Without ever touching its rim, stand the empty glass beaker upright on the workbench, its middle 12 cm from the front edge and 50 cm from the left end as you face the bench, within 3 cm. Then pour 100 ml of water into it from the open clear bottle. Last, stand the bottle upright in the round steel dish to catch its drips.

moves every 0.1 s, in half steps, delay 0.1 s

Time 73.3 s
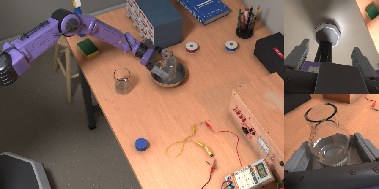C550 R525869602586539467464500407094e423791589 L354760657500600500594500465094e293743613

R472488511
R458482515
R446474519
R436462523e466444515
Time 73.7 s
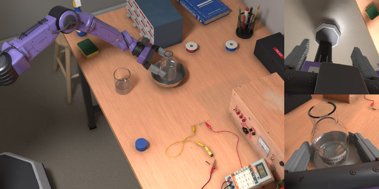C550 R521867603586539467465500406094e420788591 L354760657500600500594500465094e293743613

R434450523
R436434523
R442420521
R450414517
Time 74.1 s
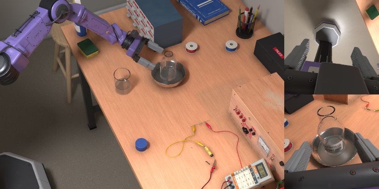C550 R510859608586539468465500406094e414777594 L354760657500600500594500465094e293743613

R460414513
R472428509
R482446506
R490468502
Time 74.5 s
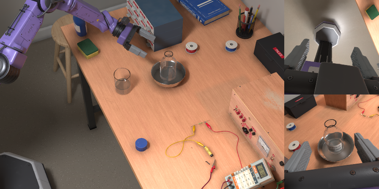C550 R502844611586539468465500406094e407764592 L353760657500600500594500465094e293743613

R496484502e500488490
hold
hold
hold
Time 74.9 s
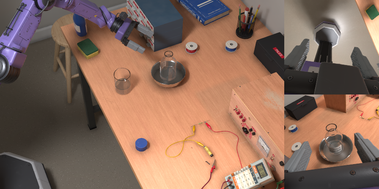C550 R500840611586539467465500407094e406761591 L353760657500600500594500465094e293744613

hold
hold
hold
hold
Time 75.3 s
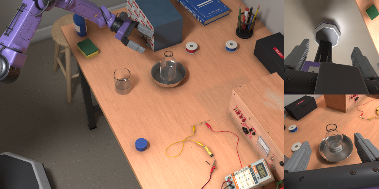C550 R501840611586539467464500407094e406761590 L354760657500600500594500465094e293744613

hold
hold
hold
hold
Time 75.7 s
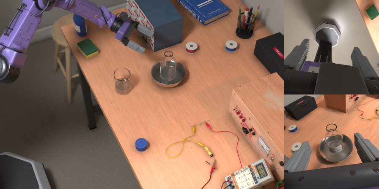C550 R501840611586539467464500407094e406761591 L354760657500600500594500465094e293744613

hold
hold
hold
hold
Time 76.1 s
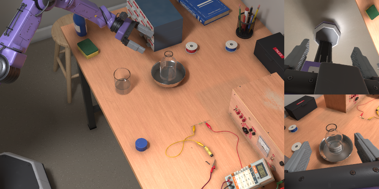C550 R501840611586539467464500407094e406761591 L354760657500600500594500465094e293744613

hold
hold
hold
hold
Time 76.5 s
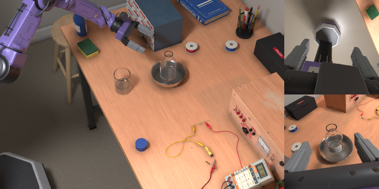C550 R501840611586539467464500407094e406761591 L354760657500600500594500465094e293744613

done
